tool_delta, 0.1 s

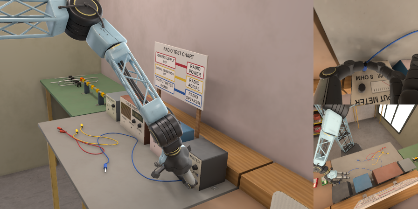R 117 639 969, 28 88 37, -58 -16 80, 6, tips 0 -16 158, 30 124 157, 0 13 162, -30 126 155. Camera 680, 1 34 94, 100 -3 0

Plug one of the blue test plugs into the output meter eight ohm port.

R495500502500500500494t500507495i500501499m500486491r500499501
